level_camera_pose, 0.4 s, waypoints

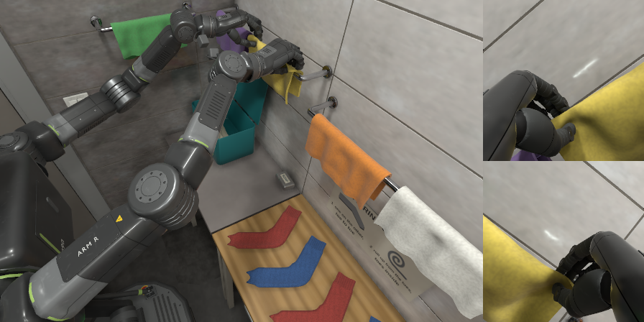R 124 372 700, 55 71 44, 55 -71 44, 7, tips 16 40 122, 21 61 124, 4 63 125, -12 60 122, -28 61 109. L 43 370 861, 67 71 22, -67 71 -22, 9, tips 16 -38 122, 21 -60 124, 4 -64 124, -13 -60 122, -28 -63 109. Base. Camera 1755, 0 73 69, 100 0 0
R531593425555571544555429544007t500500500i500500500m500500500r500500500l500500500 L511592465567571522433571478009t500500500i500500500m500500500r500500500l500500500 B500500500

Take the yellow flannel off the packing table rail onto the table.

R531592425555571544555429544000t500503499i500498500m500498500r500498499 L510592465567571522432570478000t500495499i500504499m500503500r500502500l500503500
